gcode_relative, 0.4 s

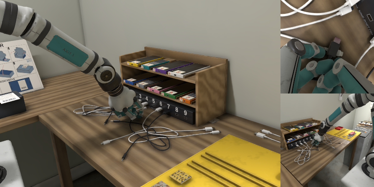R 601 97 12, 48 18 -86, 19 -98 -10, 19, tips 0 -19 143, -21 7 91, 12 17 147, 13 3 115, 9 -8 116. Base. Camera 159 -779 459, 45 82 -34, 86 -50 -7

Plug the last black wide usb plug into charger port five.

G91 G1 X0.0 Y0.0 Z0.0 A0.0 B0.0 C0.0 S14.6
M100 (thumb) 0.0 3.0 2.8
M100 (middle) -1.4 -3.0 0.1
